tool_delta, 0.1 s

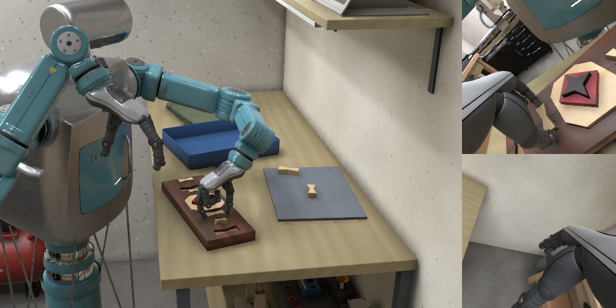R -180 434 1034, 0 100 0, 91 0 -41, 96, tips 15 -12 123, 21 106 124, 4 106 125. L -37 725 1367, -2 100 0, 91 1 41, 32, tips 15 -14 124, 14 -77 125, 6 -45 63. Base. Camera 1588, 0 38 92, 100 -1 0

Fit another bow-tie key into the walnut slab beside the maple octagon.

R500500500 L500500490500500500510t500505500i500492500m500501506
